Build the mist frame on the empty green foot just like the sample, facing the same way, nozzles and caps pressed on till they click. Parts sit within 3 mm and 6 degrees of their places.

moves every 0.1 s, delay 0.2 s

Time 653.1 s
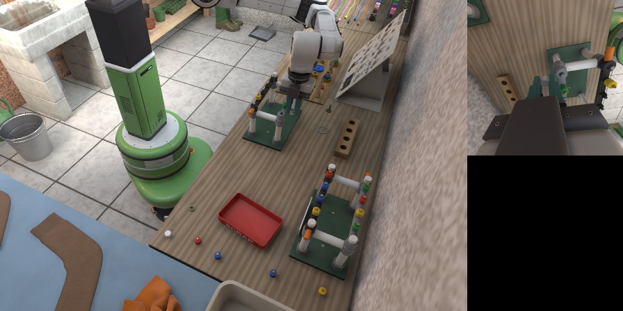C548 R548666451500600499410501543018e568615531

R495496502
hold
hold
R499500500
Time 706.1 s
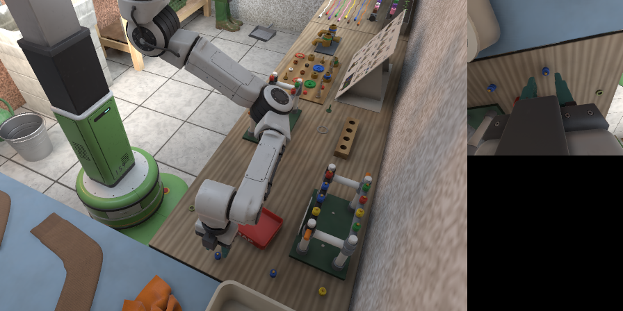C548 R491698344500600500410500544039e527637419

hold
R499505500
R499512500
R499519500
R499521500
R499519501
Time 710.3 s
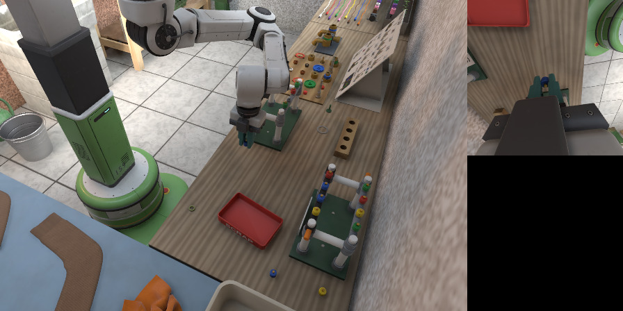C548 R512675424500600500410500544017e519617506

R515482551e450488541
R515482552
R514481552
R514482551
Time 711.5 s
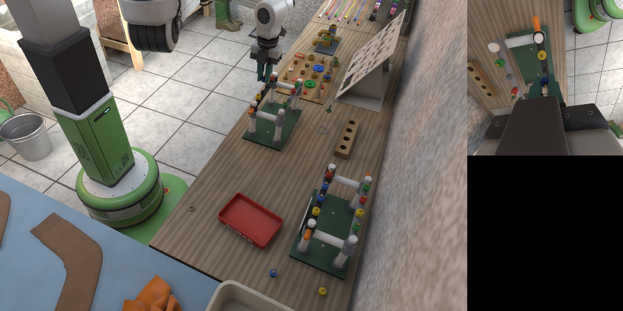C548 R528659483500600500410500544017e469602540

hold
hold
R500500500
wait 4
R499503500
R499507500
R499510500
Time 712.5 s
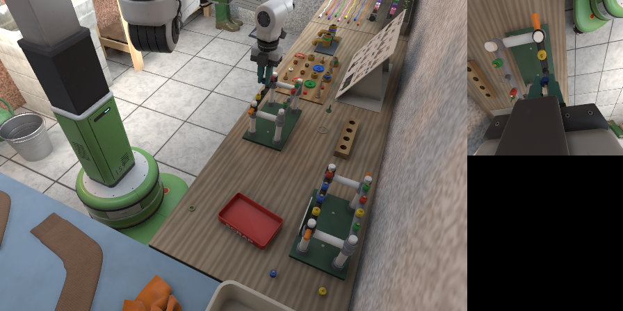C548 R528660483500600500410500544017e469603540

R500511500
R500511500
R500510500
R500509500
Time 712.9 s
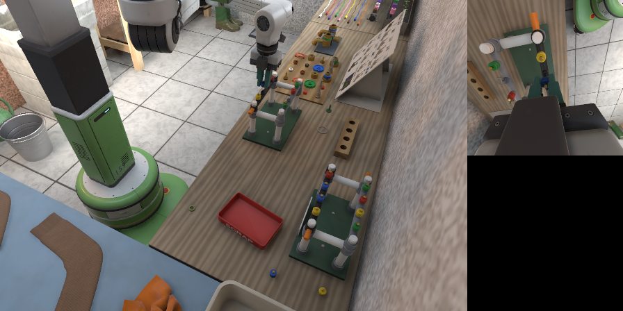C548 R528664483500600500410500544017e468605540

R500508500
R499509500
R499510500
R500514500
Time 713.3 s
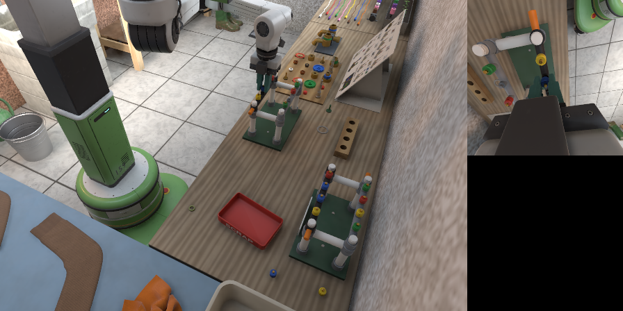C548 R528668483500600500410500544017e468608540

R500516500
R500512500
R500511500
R500506500
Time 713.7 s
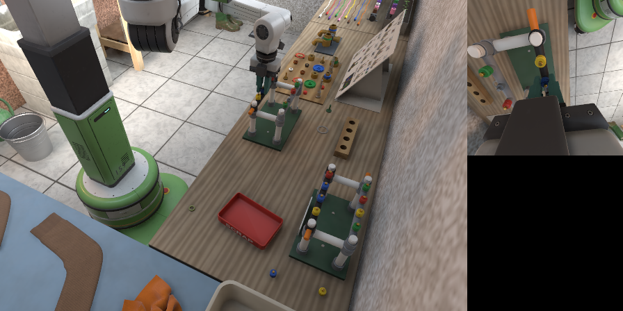C548 R528670483500600500410500544017e468609540

R500500500
R500497500
R500495500
hold
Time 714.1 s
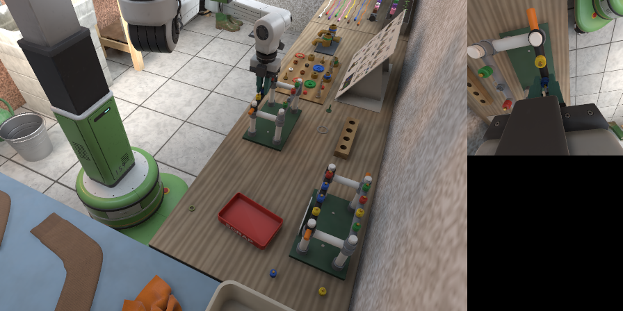C548 R528671483500600500410500544017e468609540

R500497500
hold
hold
hold
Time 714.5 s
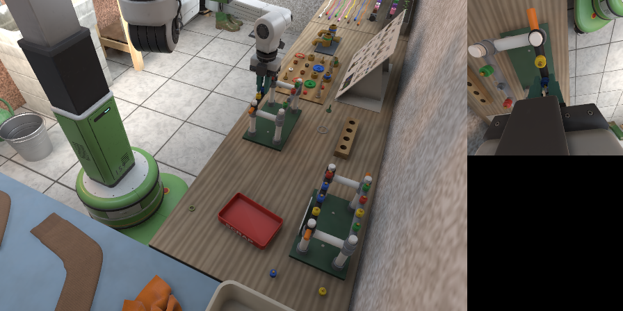C548 R528669483500600500410500544017e468609540

R499502500
R499505500
hold
R500501500
hold
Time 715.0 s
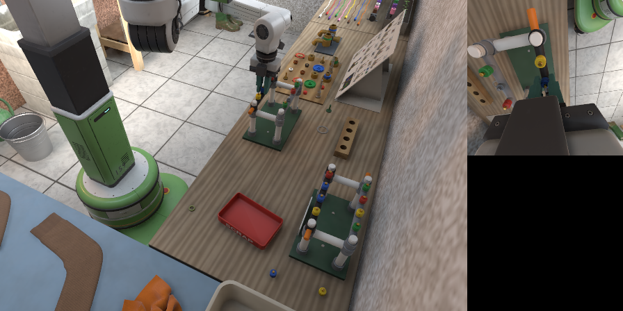C548 R528670483500600500410500544017e468609540

hold
R500500500500500500522
hold
hold
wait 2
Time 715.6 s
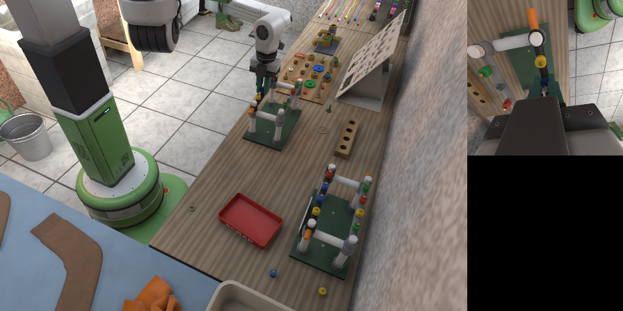C548 R528670483500600500410500544018e468609540

R500500500
hold
hold
R500496500
R500490500
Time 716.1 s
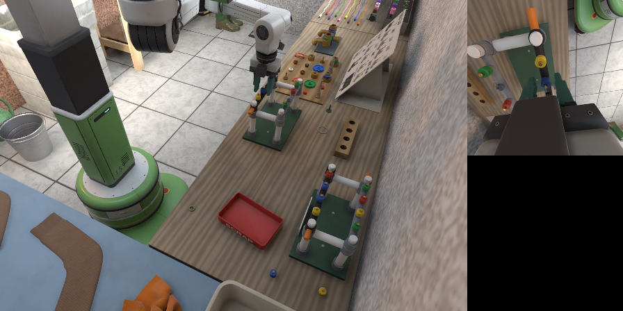C548 R528671483500600500410500544039e468609540

R500479497e504484501
R500468491
R500470478500499500500
R499485460500498501500
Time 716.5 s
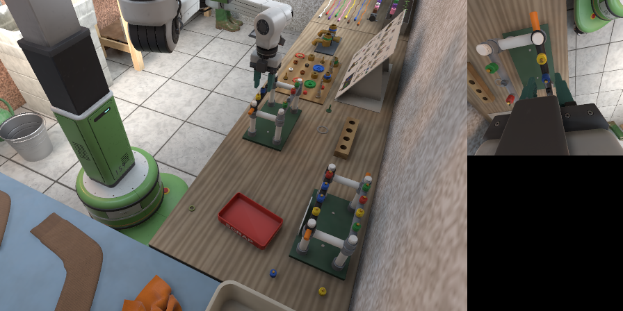C548 R528664482500600500410500544039e468606540

R500500447500497501500
R500508443500497500500
R500511444500497500500
R499511444500497500500e552516468
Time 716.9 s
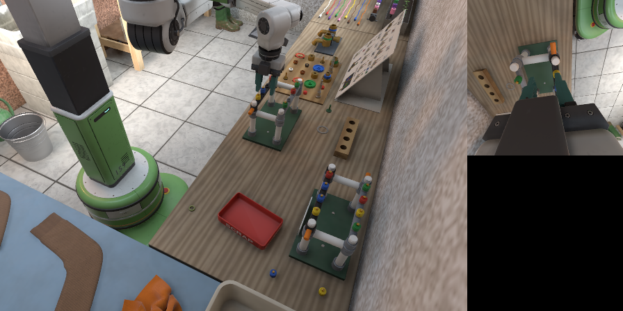C548 R528659464499600500409499541039e482603536

R500511444
R500511444500498500500
R500511444500497500500
R500510445499497499500
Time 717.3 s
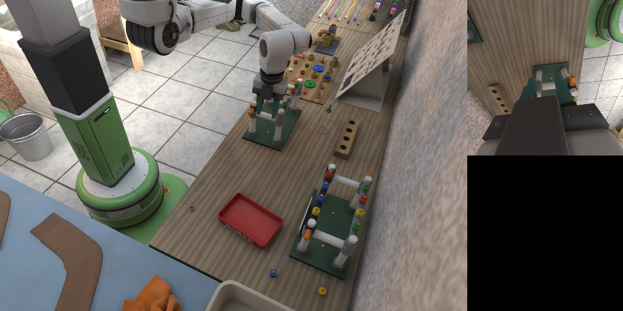C548 R528664441499600501407499537039e505609522

R500510445499497499500
R500511444500497500500
R500511444500497500500e530507444
R500511445499497500500
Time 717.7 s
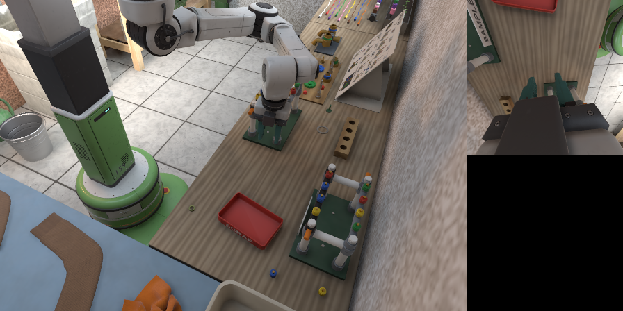C548 R528670414500600500405499532039e527615496

R500510445499498500500
R500511444500498500500
R500510444500497499500
R500510444499497499500e508504445
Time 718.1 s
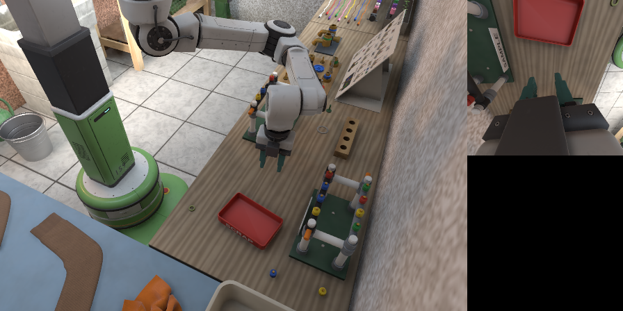C548 R529674393499600500404499529039e534618478

R500511445499497500500e505502447
R500511445500497500500
R500511444500497499500
R500510444499498499500
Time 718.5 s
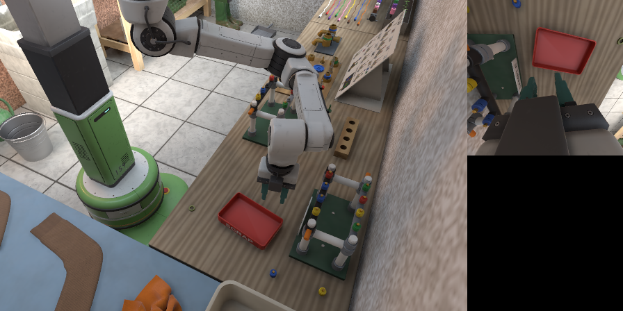C548 R529679369499600501403499525039e538620454

R501512445499498499500
R501515446499497500500
R501522453
R501531466499498499500
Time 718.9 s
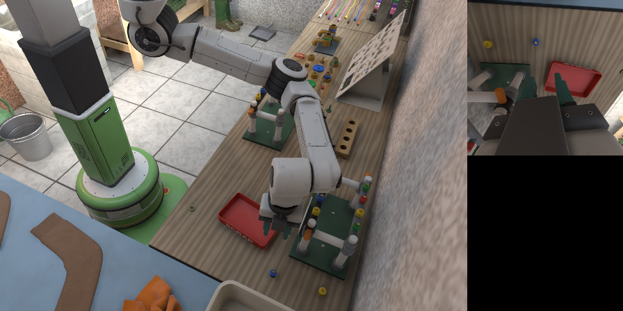C548 R529685342499600501402499521039e534623424

R501531480
R501524491
R502513498
R501506500
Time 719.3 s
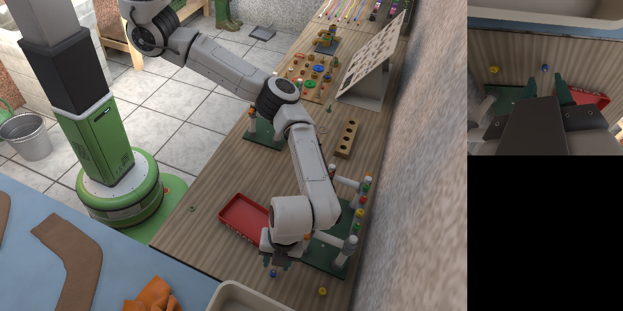C548 R529696332500600500402500519039e529627414

hold
R500500500
hold
hold
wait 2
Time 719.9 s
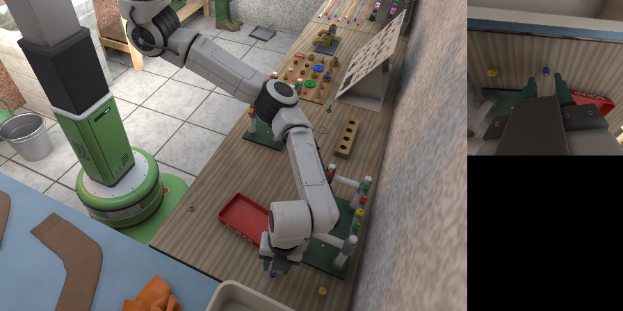C548 R529698332500600500402500519039e528629414

R499505501
R498512501
R498519501
R498522500
R499520500
R500514500
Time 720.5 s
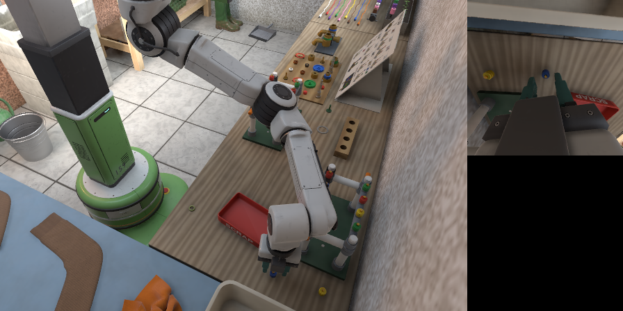C548 R528703332500600500402500519039e527631414

R500507501
R500503500
hold
hold
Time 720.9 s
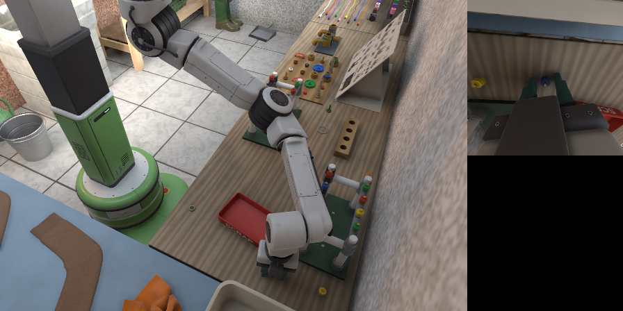C548 R528709332500600500402500519039e525635413

hold
R500499500
hold
R500498500
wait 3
